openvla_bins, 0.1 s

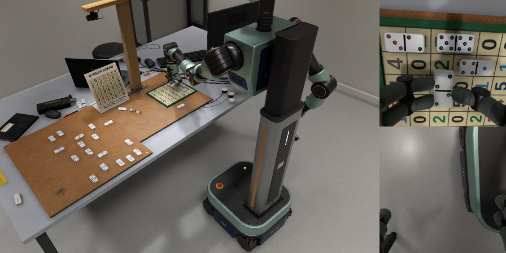R 610 124 1924, 3 77 64, -83 37 -41, 126, tips 0 -75 146, 12 74 147, -12 74 147. L -94 -265 1890, 7 79 60, 68 40 -61, 18, tips 0 18 129, 12 -17 130, -12 -17 130. Base. Camera 1793, -3 -77 -64

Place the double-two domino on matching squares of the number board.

128 128 128 128 128 128 255 128 128 128 128 128 128 128 128 128 129 128 128 128 128 128 6 128 128 128 128 128 128 128 128 128 128 128 128
